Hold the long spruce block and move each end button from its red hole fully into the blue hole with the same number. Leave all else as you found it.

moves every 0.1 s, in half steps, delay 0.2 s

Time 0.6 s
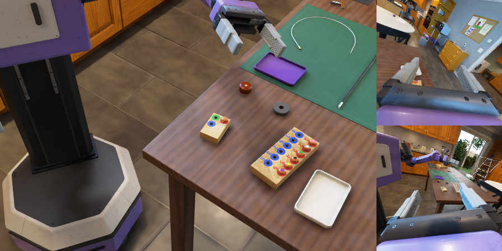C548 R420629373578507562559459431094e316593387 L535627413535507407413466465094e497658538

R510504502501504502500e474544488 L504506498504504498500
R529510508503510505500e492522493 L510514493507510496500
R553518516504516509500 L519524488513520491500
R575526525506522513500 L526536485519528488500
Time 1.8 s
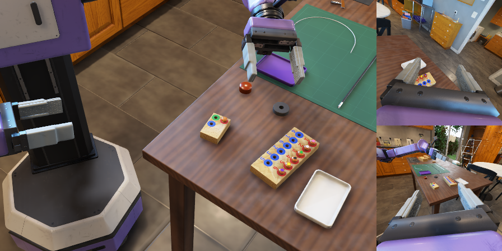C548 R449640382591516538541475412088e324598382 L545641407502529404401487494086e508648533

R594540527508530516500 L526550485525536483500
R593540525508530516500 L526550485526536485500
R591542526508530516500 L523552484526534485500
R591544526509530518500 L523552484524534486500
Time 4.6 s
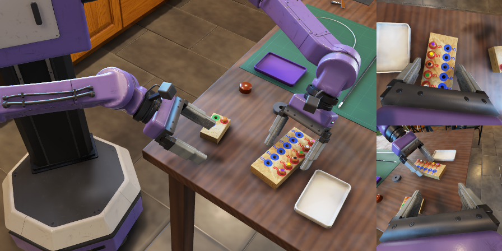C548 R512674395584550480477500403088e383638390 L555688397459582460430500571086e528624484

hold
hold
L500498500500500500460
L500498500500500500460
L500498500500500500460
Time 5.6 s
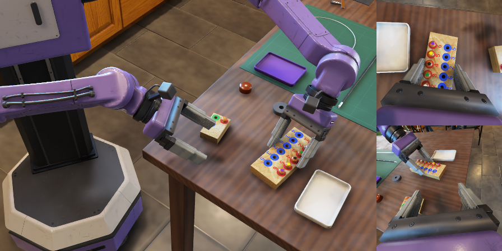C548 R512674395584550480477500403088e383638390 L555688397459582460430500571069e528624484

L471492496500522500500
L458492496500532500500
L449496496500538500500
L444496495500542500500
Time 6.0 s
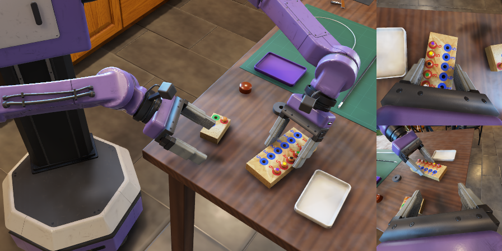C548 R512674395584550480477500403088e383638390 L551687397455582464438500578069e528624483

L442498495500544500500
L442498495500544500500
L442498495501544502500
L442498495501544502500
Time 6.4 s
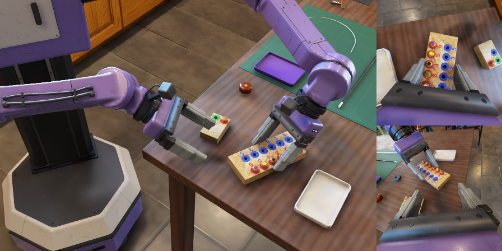C548 R512674395584550480477500403088e383638390 L542687396448582476459500591069e527622478

L444500495500544500500
L444500495500544500500
L444500495500544500500
L444498495500544500500
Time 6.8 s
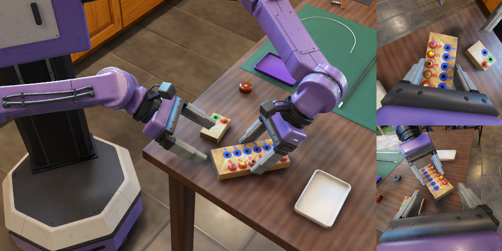C548 R512674395584550480477500403088e383638390 L532687395444582490484500599069e526621473

L444498495500544500500
L446498495500540500500
L453502496500536500500
L462506496501528502500
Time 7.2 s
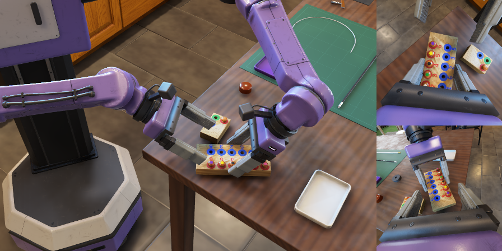C548 R512674395584550480477500403088e383638390 L523687394443582505509500600069e525619467

R500500500 L477508498501518502500
hold
L496502500500504500500
hold
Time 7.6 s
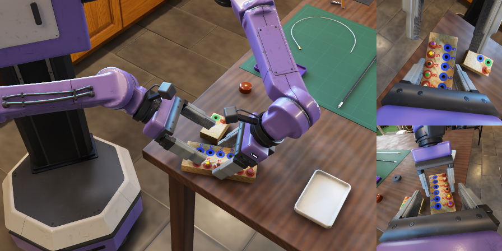C548 R512674395584550480477500403088e383638390 L518688394444582513522500598069e523619463

hold
hold
L500500500500500500517
hold
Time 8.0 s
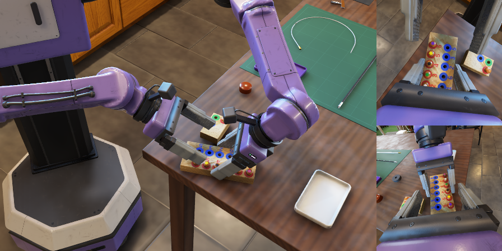C548 R512674395584550480477500403088e383638390 L518688394444582513523500597069e523619463

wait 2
L498494501
L498470501
R500500500 L501446497500498500500
R502504499 L514444488498490496500
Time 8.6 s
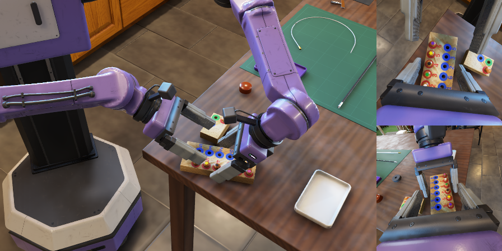C548 R512674395584550480477500403088e383638390 L518688394444582513523500597086e523619463

R504510500 L529456477499480494500
R508516498 L547476463500470491500
R512518496 L558488455499464489460
R512518496 L555498457499466489460
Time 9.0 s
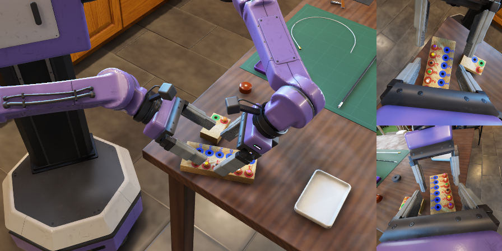C548 R512675395584550480477500403088e384639391 L521679392445583509516500599086e523616463

R508514498 L546502466500472491460
L528502479499482494473
hold
L504500496
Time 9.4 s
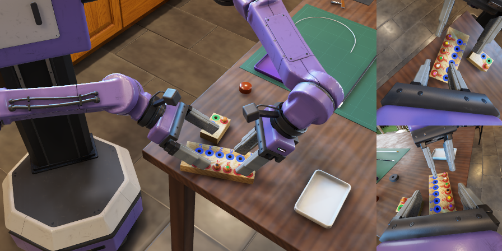C548 R514677395584550481478500403088e385640392 L529679385449586500499500600040e522617460

R500500500
hold
hold
hold
hold
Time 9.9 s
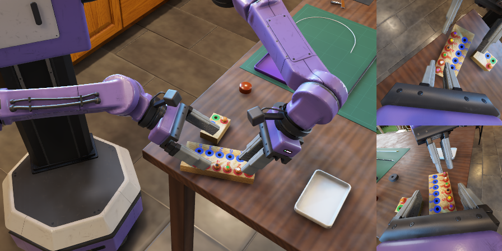C548 R514678395584550480477500403088e385640392 L531679384450587497495500600023e522617460

R509516500500500500497 L498506501
R519532497500500500497 L498514501
R519544497 L498524501
R514542497 L500526500
R506530499 L500524500
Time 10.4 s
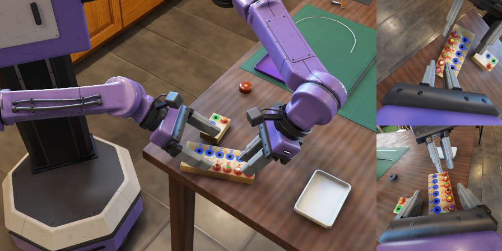C548 R516681395584550480477500403085e388643395 L530680384450587497495500600023e522618460

L499516498
hold
hold
hold
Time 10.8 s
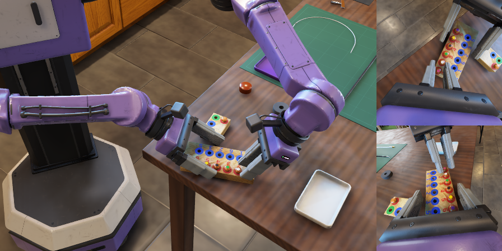C548 R517686394584550480477500403085e388645396 L531684384450586497495500600023e522619459

hold
R500498500500500500460 L498500501500500500478
R500498500500500500460
R500500500500500500460
R500500500500500500490
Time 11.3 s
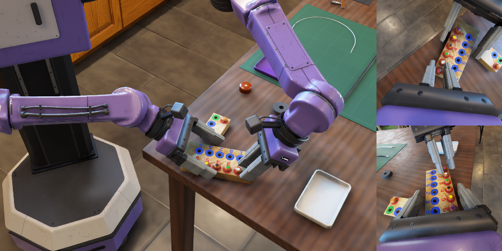C548 R517686394584550480477500403069e388645396 L530684384450586497495500600014e522619459

R498504501500500500490
R498512501500500500490 L500498500
R498516501 L500494500
L500486500
L500476500
R500518500 L500468500
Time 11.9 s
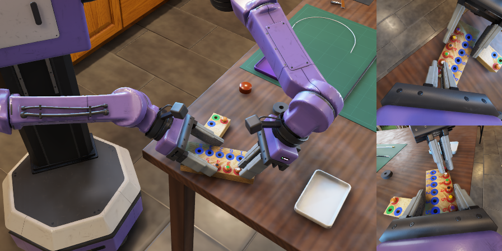C548 R517686394585549480478500403069e388645396 L530684384450587497495500600013e522619459

R500514500 L500464500
R500506500 L500466500
R500504500 L498472510
L490476534
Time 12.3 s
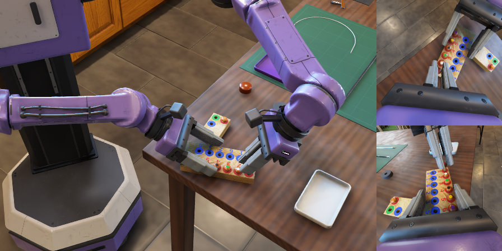C548 R517686394585549480478500403069e388645396 L530679384450587497495501600013e522617460

L483486551
L481500556
L486516543
L490524525
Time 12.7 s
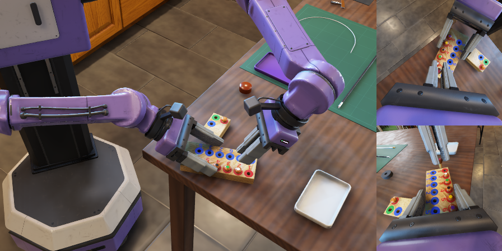C548 R517686394585549480477500403069e388645396 L528675390450587497495501600013e525615470

L496522511
L499514503
hold
hold
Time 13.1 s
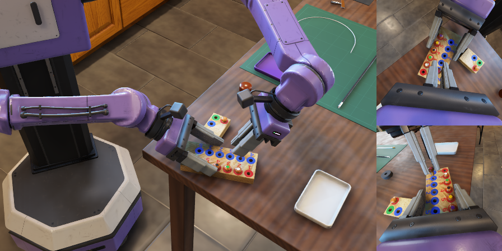C548 R517686394585549480477500403069e388645396 L527679394450587497495500600013e526617473

hold
L500504500
L500508500
L500510500
L500510500
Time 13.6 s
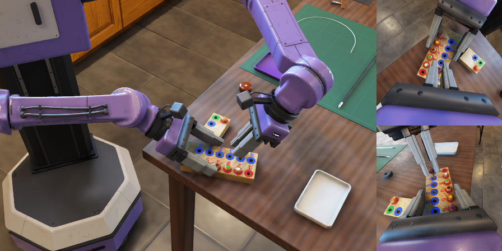C548 R517686394585549480477500403069e388645396 L527679394450587497495500600013e526617473

L500512500
L500516500
L500520500
L500522500
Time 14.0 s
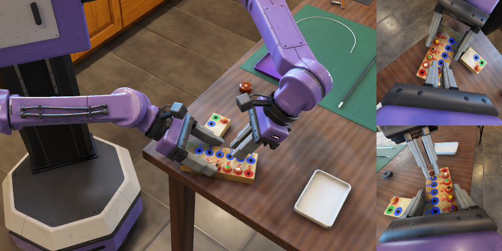C548 R517686394585549480477500403069e388645396 L527681394450587497495500600013e526617473

L500524500
L500522500
hold
hold
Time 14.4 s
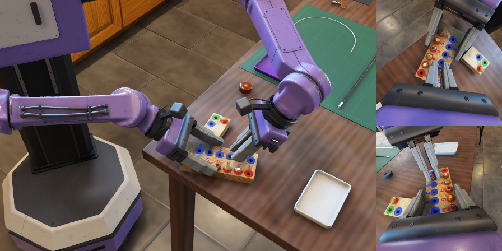C548 R517686394585549480477500403069e388645396 L527684394450586497495501600013e526618472

R500506500 L500504500
R500508500 L500500500
L500498500
hold
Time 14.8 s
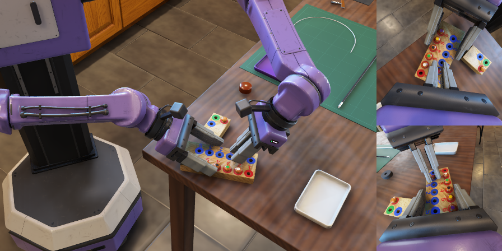C548 R517686394585549480477500403069e388645396 L527684394450587497495500600013e526618472

hold
R499506498 L500498500500500500510
R499504498 L500496500500500500509
L500482500
L500472496
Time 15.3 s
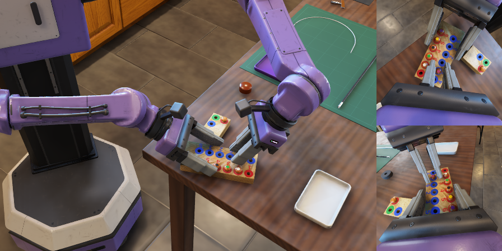C548 R517686394585549480477500403069e388645396 L527684394450587497495500600023e526618473

L496470479
L492478462
L489494452
L490510453
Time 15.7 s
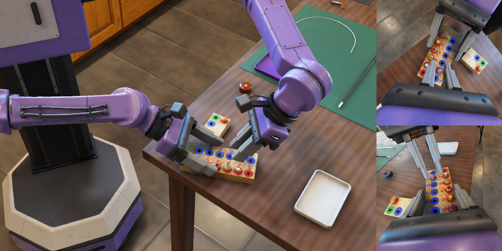C548 R517686394585549480477500403069e388645396 L526680392450587497495501600022e525617471

L493522468
L496526484
L499522494
L501518497
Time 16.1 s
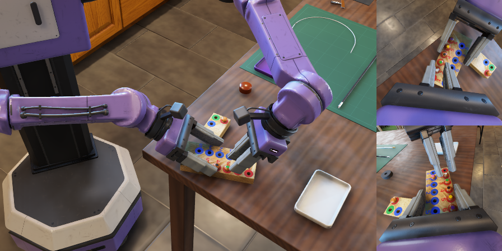C548 R517686394585549480477500403069e388645396 L525682386450587497495500600022e523617464

hold
hold
L500502500
hold
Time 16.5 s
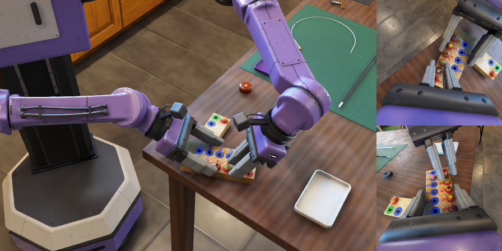C548 R517686394585549480478500403069e388645396 L525684385450587497495500600022e523618463

hold
hold
L500500500500500500478
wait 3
R500506500
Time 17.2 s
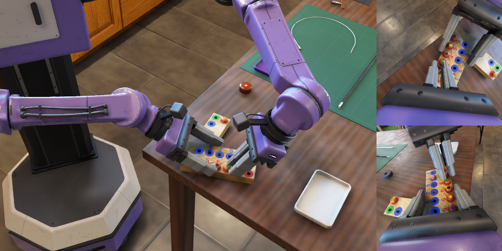C548 R517686394585549480478500403069e388645396 L525684385450587497495501600013e523618464

R500512500 L500498500
R500514500 L500494500
L500486500
L500476500
L500468500
R499510498 L500464500
R499504498 L500468500
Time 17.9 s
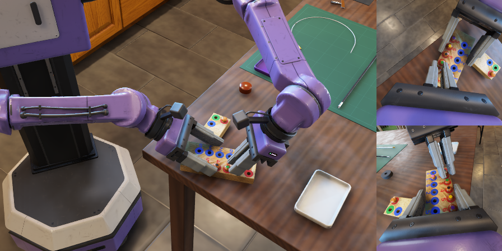C548 R517686394585549481478500403069e388645396 L525681386450587497495501600013e523617464

R500500500501500502512 L493472513
L471476537
R492498502 L454486556
R479494506 L447500564
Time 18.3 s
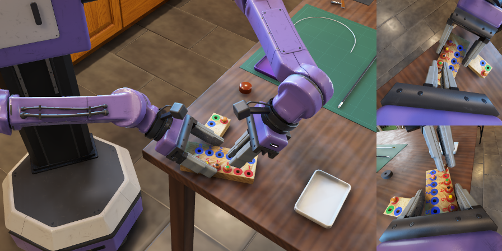C548 R517686394584550481478500403081e388645396 L524676387450587497495501600013e524615468

R468496507 L457514553
R463498507 L473524531
R471502505 L488522513
L497516504
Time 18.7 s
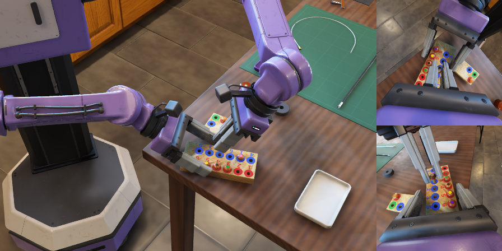C548 R513685396584550481478500403081e385645393 L516677396450587497495501600013e527617479

hold
R497500499
hold
R497500499500500500460
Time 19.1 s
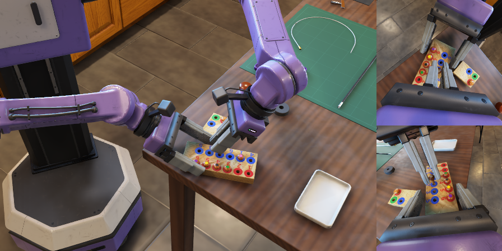C548 R511686396584550481478500403081e383645391 L516679397450587497495500600013e527617480

R500500500500500500460
R500500500500500500460
hold
hold
R500500500500500500490
